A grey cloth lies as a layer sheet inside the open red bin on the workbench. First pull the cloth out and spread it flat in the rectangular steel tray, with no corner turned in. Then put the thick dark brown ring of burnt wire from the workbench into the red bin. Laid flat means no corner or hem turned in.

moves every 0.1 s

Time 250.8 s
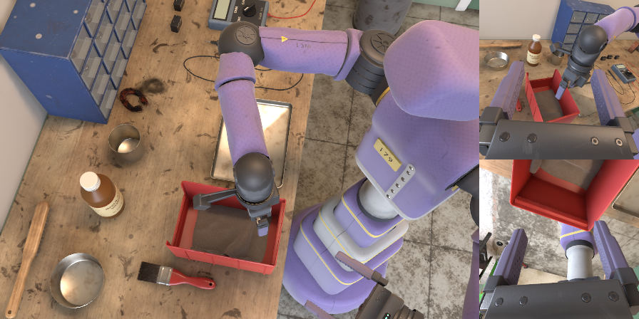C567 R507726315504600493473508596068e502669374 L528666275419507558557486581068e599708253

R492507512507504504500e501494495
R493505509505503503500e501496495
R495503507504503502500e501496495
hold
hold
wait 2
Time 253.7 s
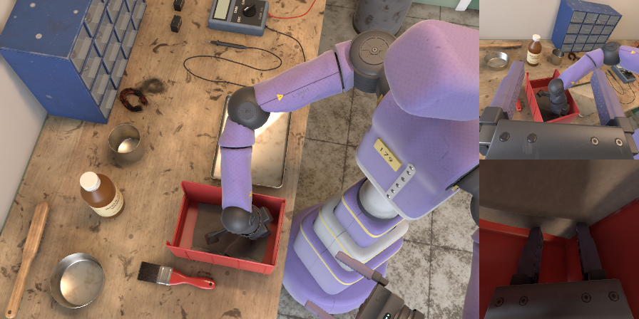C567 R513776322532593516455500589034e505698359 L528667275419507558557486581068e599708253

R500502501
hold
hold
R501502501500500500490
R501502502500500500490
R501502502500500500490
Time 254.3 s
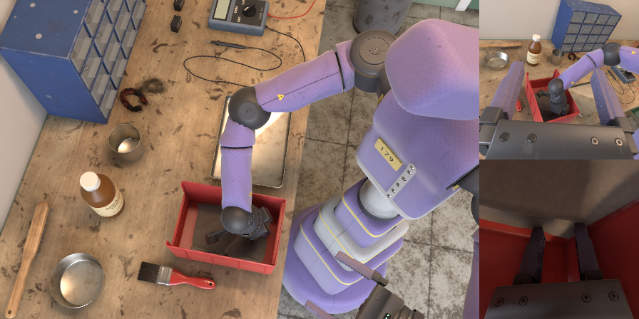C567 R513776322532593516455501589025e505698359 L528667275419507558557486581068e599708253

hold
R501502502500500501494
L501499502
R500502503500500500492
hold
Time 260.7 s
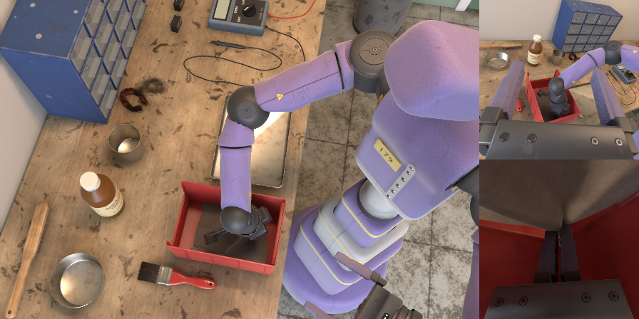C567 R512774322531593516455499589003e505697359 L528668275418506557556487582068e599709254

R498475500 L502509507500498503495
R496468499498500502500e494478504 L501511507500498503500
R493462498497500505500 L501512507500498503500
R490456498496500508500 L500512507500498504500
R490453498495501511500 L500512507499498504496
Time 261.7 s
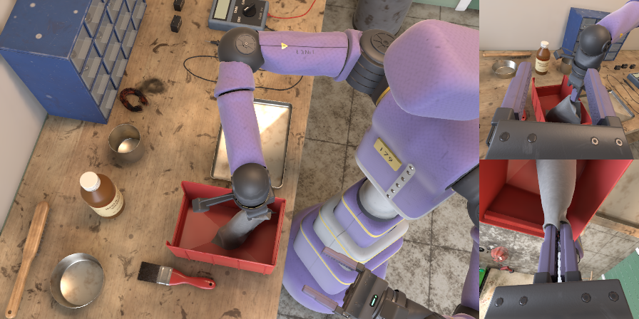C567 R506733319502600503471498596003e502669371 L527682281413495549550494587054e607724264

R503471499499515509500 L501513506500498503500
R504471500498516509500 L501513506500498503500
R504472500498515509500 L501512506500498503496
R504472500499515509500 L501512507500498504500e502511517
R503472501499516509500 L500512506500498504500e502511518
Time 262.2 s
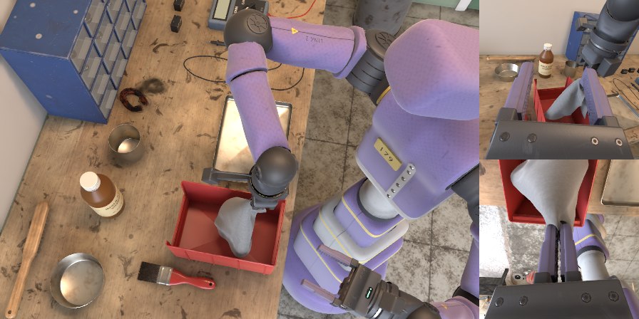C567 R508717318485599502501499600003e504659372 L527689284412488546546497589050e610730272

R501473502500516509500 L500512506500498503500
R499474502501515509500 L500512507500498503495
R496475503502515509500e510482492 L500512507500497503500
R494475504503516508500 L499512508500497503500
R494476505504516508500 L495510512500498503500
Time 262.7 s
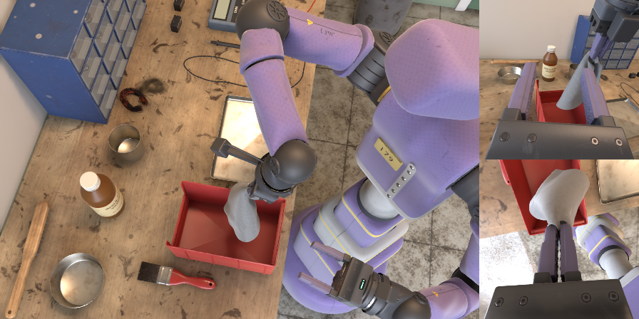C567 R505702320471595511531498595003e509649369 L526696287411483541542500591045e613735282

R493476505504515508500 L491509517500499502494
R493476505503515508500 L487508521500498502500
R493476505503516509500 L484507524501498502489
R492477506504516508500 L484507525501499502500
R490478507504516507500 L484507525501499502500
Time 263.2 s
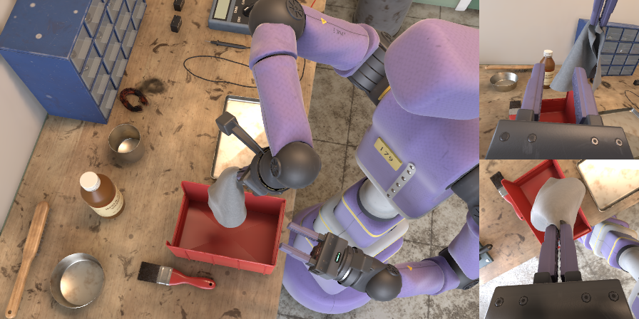C567 R500689322463589528558499581003e514643365 L518700299410478538539500592028e608738291

R484480509504516507500e510490491 L483507525501498502500
R478482511504517506500e509491491 L483507525
R475484511503516505500 L485506524500498501500
R474486511503515504500 L486506522501498502500
R480490509503511503500 L490505517
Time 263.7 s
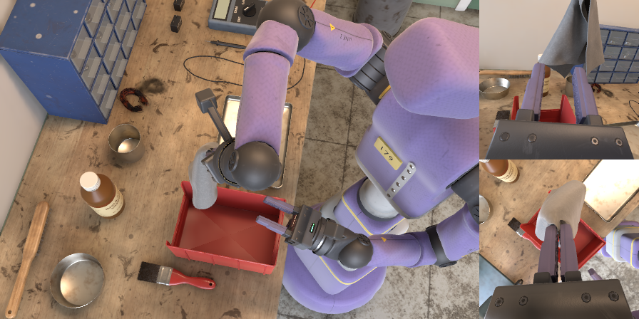C567 R487681327467583545580500560003e517640361 L508704312410474535536500593028e602740302

R487494506502507502500 L494502511
R495497503501503501500 L498500505500500500500
L501500501
hold
R502499500500500501500
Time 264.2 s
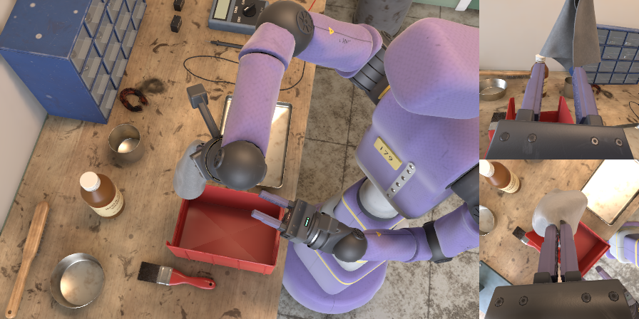C567 R485679328468582547583500556003e517641360 L507705314410474535536500593028e601740304

hold
hold
L502499500
R502500500
hold
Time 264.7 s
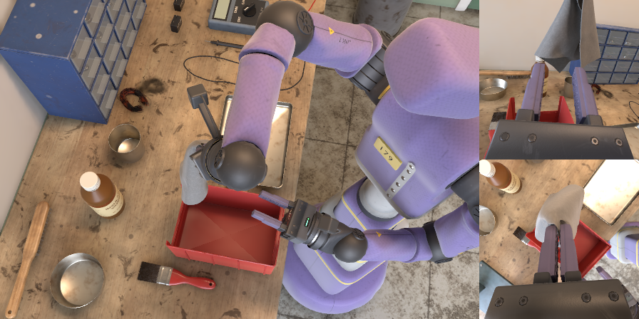C567 R485680328467582547583501556003e517641360 L507705314410474535536500593028e601740304

hold
hold
hold
hold
hold
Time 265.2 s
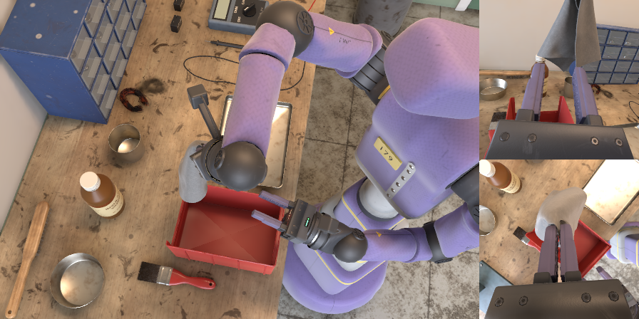C567 R485680328467582547583501556003e517641360 L507705314410474535536500593028e601740304

hold
hold
hold
hold
hold
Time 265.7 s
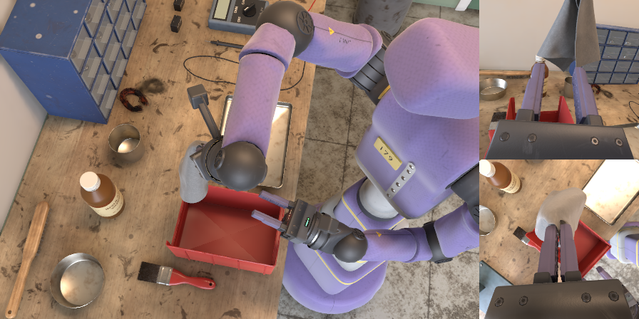C567 R485680328467582547583501556003e517641360 L507705314410474535536500593028e601740304

hold
hold
hold
hold
hold
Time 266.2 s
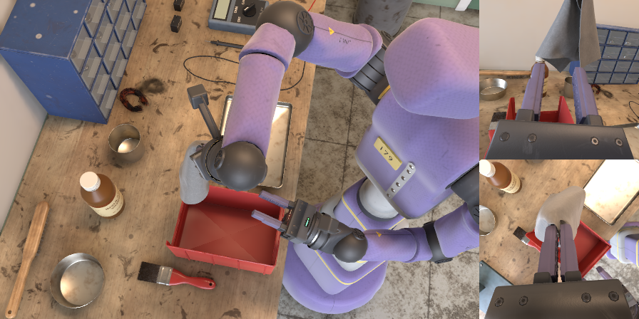C567 R485680328467582547583501556003e517641360 L507705314410474535536500593028e601740304

hold
hold
hold
hold
hold
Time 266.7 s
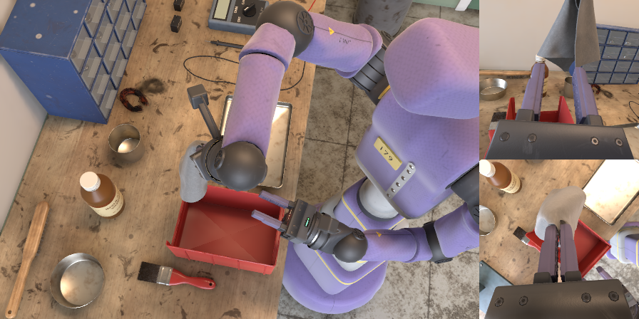C567 R485680328467582547583501556003e517641360 L507705314410474535536500593028e601740304

hold
hold
hold
hold
hold
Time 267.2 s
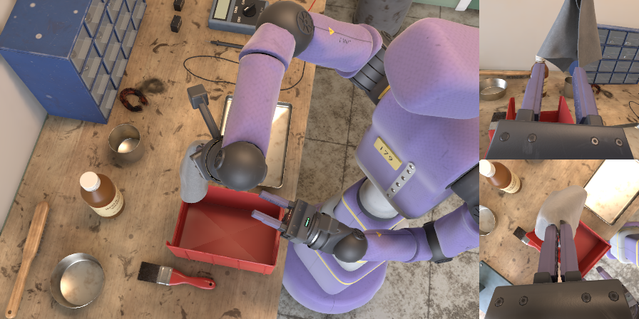C567 R485680328467582547583501556003e517641360 L507705314410474535536500593028e601740304

hold
hold
hold
hold
hold
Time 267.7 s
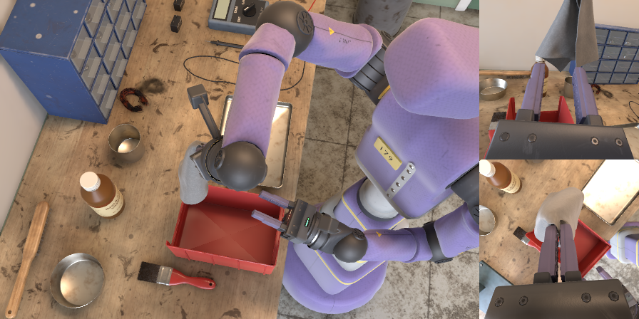C567 R485680328467582547583501556003e517641360 L507705314410474535536500593028e601740304

hold
hold
hold
hold
hold
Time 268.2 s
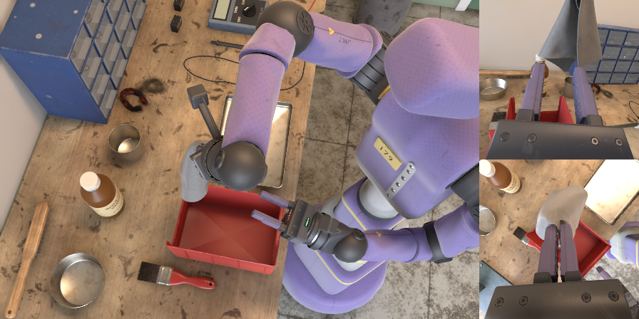C567 R485680328467582547583501556003e517641360 L507705314410474535536500593028e601740304

hold
hold
R502497500502500501500 L501498501500500501500
R503494500505499504500 L500496501500500501512
R503490500509497507500 L500493502500500501500
R503486500512496509500 L500490504501500502500
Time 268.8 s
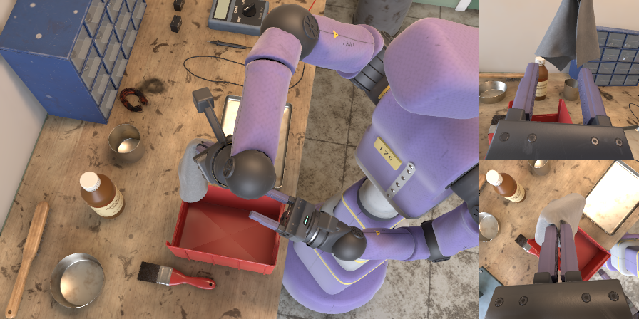C567 R485676328460574554581501559003e519640357 L506703314410473535536500593040e600740305

R503483501513496510500 L499489504
R503483501514496510500 L498489504501499502500
R503483500514496510500 L498489505e491499499
R504484500513497510500 L499490505500500502500
R504488500510497507500 L500492503
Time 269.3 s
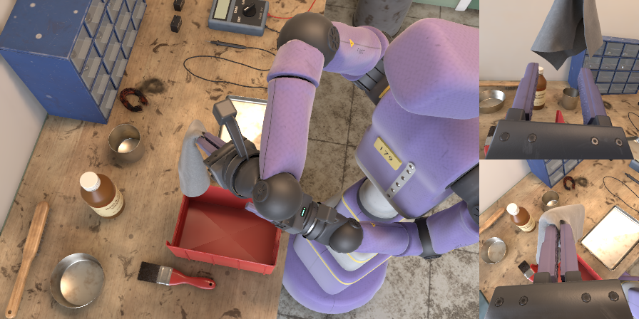C567 R486668328444550566576500565003e525637351 L505697317411470534535500594040e596739306

R503492500506498505500 L501495502501500501500e496499495
R502496501 L501497501
R501498501501500501500
hold
hold
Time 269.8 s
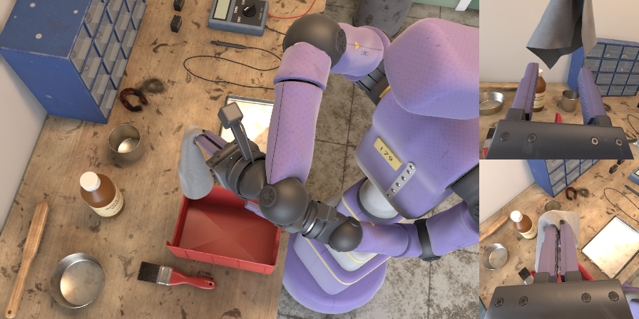C567 R486666328441545567575500566003e527636350 L504696317411469533535500594040e595739305

R502500500 L502499501
hold
hold
hold
hold
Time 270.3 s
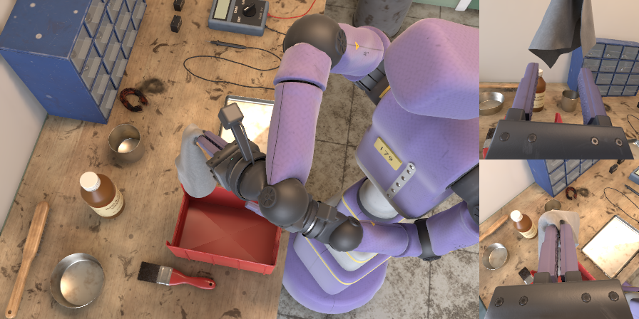C567 R486666328441545567575500566003e527636350 L505696317411469533535500594040e595739306

hold
hold
hold
hold
hold
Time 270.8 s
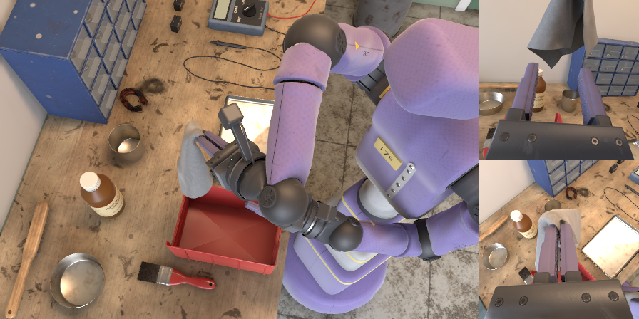C567 R486666328441545567575500566003e527636350 L505696317411469533535500594040e595739306

hold
hold
hold
hold
hold
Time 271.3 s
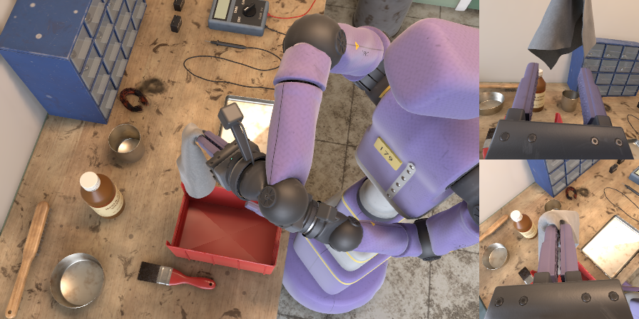C567 R486666328442545567575500566003e527636350 L505696317411469533535500594040e595739306

hold
hold
hold
hold
hold
hold
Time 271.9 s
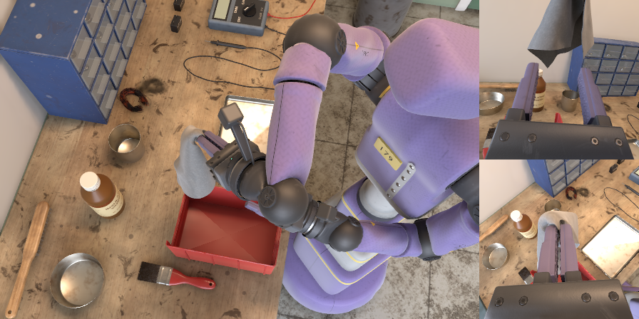C567 R486666328441545567575500566003e527636350 L505696317411469533535500594040e595739306

hold
hold
hold
hold
hold
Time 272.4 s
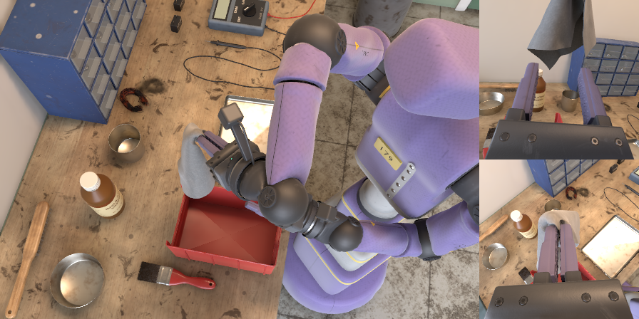C567 R486666328441545567575500566003e527636350 L505696317411469533535500594040e595739306

hold
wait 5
L500499501498499501500
L498499502495498503500
L496500504492496505500
L495501505489494507500
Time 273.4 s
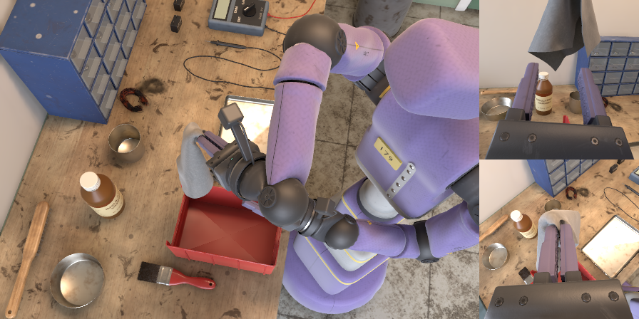C567 R486666328441545567575500566003e527636350 L503697318411467532530510595040e595739304

L494500505488493508500
L493500505487492508500
L493500505486492508500
L494500506486492509500
L494500506487493509500
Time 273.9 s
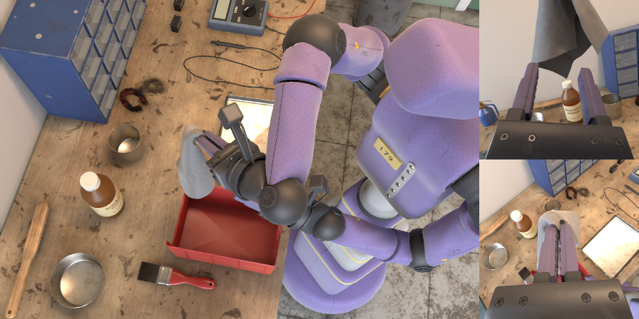C567 R486666328441545567575500566003e527636350 L498697321413460528512538592040e591738300

L494500506487493508500
L493500506487493508500
L493500506487493508500
L494500505487492508500
L494500506487492509500
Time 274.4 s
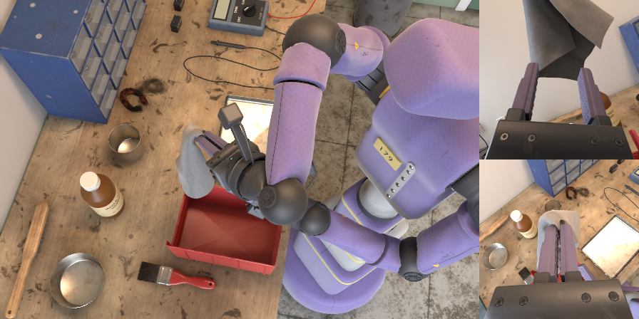C567 R486666328441545567575500566003e527636350 L493698324415453526491560579040e586735295

L494500507487493508500
L494500506487493508500
L494500505487493508500
L493500506487492508500
L493500506486492508500
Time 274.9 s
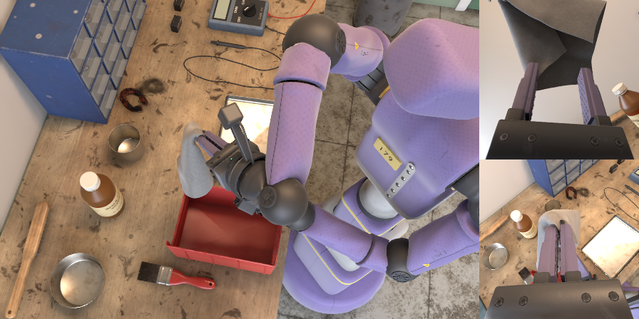C567 R486666328441545567575500566003e527636350 L489698327420447527470575559040e579732294

L494499506486493508500
L495500506488493508500e486491495
L495500505489493507500e486490495
L496500503491495505500e490492498
L499500503494497503500e493495500
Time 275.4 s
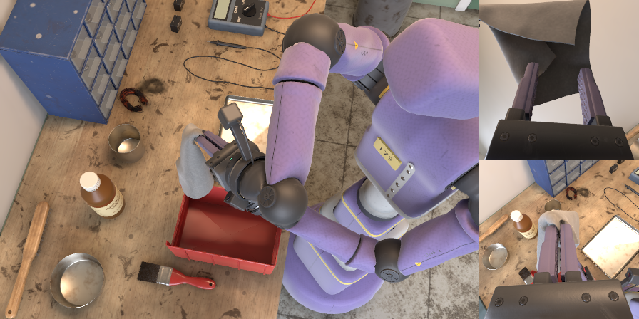C567 R486666328441545567575500566003e527636350 L485699329423443529455581538040e573729293

L501499502497499502500
hold
hold
hold
hold
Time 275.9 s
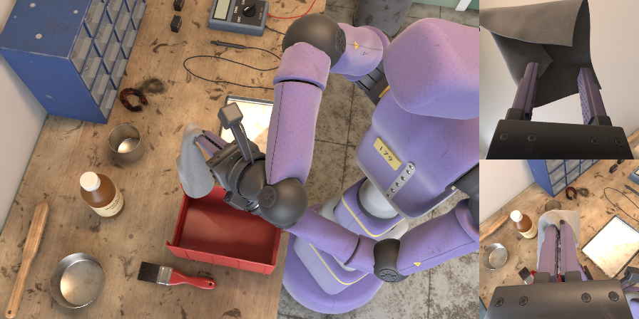C567 R486666328442545567575500566003e527636350 L485698330424443530453581536040e573728293

hold
L503499500
hold
hold
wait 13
L500495500499499500500
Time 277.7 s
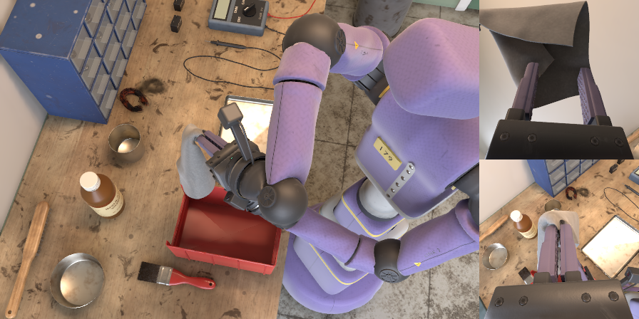C567 R486666328442545567575500566003e527636350 L485698330424443530453581536040e573728293

L496491501498498501500
L493487502497497502500
L491485502496496502500
L492487502496496501500
L495490501497497501500
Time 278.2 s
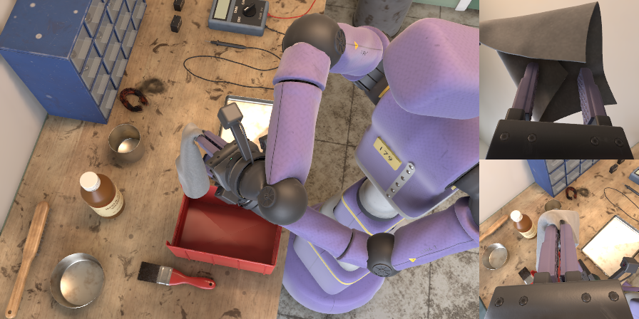C567 R486666328442545567575500566003e527636350 L480692331423443529450582528040e569726295

L499494500
hold
hold
L502499500500500500460
hold
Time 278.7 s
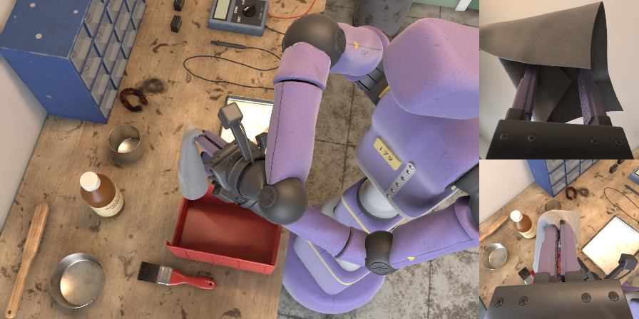C567 R486666328442545567575500566003e527636350 L480691331423443529449582527034e568725296

hold
hold
hold
hold
hold
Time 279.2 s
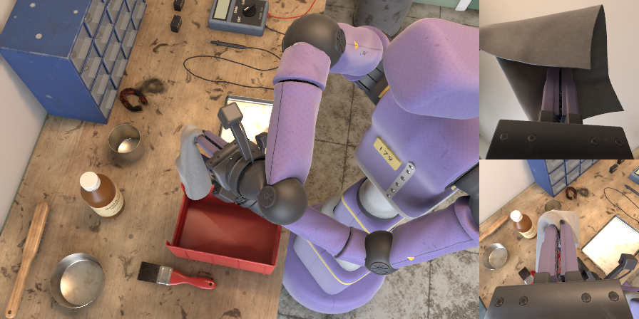C567 R486666328442545567575500566003e527636350 L480691331423443529449582527001e568725296

hold
hold
hold
hold
hold
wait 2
